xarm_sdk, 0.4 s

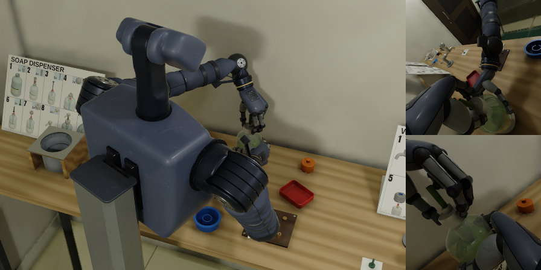R 604 141 944, 33 84 -42, 93 -37 1, 87, tips 15 -2 124, 20 103 125, 4 96 125, -13 98 122, -27 93 108. L 604 135 1033, 0 0 -100, 22 97 0, 33, tips 24 -22 124, 23 -71 125, 5 -69 125, -10 -43 56, -22 -42 51. Base. Camera -577 -716 2201, 57 52 -64, 67 -74 -1
right.set_servo_cartesian([604.4, 141.5, 944.1, 179.2, -65.3, 69.3])
right.set_gripper_position(766)
right.move_thumb(15.2, -2.3, 124.1)
right.move_index(20.3, 102.5, 124.8)
right.move_middle(3.7, 96.0, 125.4)
right.move_ring(-12.7, 97.7, 121.7)
right.move_little(-27.0, 93.3, 107.6)
left.set_servo_cartesian([603.8, 135.0, 1033.2, -180.0, 0.2, 167.0])
left.set_gripper_position(295)
left.move_thumb(23.7, -21.8, 124.1)
left.move_index(23.0, -71.0, 125.2)
left.move_middle(5.0, -69.3, 124.6)
left.move_ring(-10.0, -43.3, 55.9)
left.move_little(-22.3, -41.9, 50.7)
base.move(0.0, 0.0, 0.0)

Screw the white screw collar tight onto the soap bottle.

right.set_servo_cartesian([604.4, 142.7, 944.9, 179.9, -65.0, 70.1])
right.set_gripper_position(668)
right.move_thumb(15.2, -3.3, 124.1)
right.move_index(20.4, 103.5, 124.8)
right.move_middle(3.7, 97.0, 125.4)
right.move_ring(-12.6, 98.7, 121.7)
right.move_little(-27.0, 94.3, 107.6)
left.set_servo_cartesian([601.4, 133.9, 1034.0, -180.0, 0.1, 165.5])
left.set_gripper_position(199)
left.move_thumb(23.8, -20.8, 124.1)
left.move_index(23.7, -71.1, 125.2)
left.move_middle(5.0, -69.3, 125.6)
left.move_ring(-10.0, -43.1, 56.4)
left.move_little(-22.0, -41.9, 50.6)
base.move(0.2, 0.0, 0.0)
